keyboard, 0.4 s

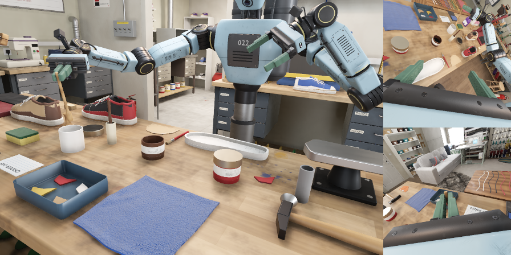R -377 117 736, 11 27 -96, -99 2 -11, 7. L 212 50 819, -81 59 0, -28 -39 87, 110. Camera 359, 1 33 94, 100 -3 0

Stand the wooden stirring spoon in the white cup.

R> a2 f7 s5 x6
